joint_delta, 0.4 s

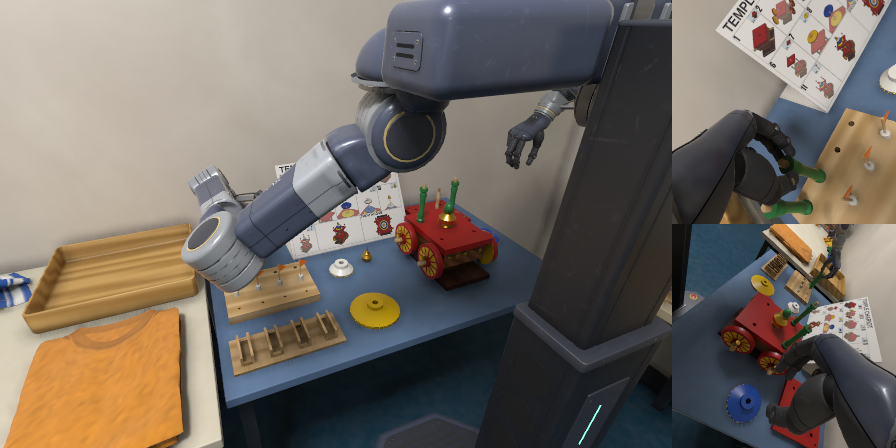R joints 75 86 -95 65 125 -91 -101, 424 -420 243, 0 0 -100, 0 100 0, 39, tips 15 20 124, 24 74 126, 7 73 125, -10 41 66, -22 39 59. L joints 76 57 -84 73 81 -56 -43, 514 393 112, 0 0 -100, -87 50 0, 16, tips 15 -30 124, 24 -61 125, 6 -62 124, -10 -40 61, -21 -39 55. Torso joints 658. Base. Camera -343 458 625, 82 -30 -49, -35 -94 -2

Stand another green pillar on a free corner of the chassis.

R500499499499499501499501t500500500i500500500m500501500r500500500l500500500 L515539492637484454600485t501484496i499508497m500507497r500499496l500499497 T501 B500500500
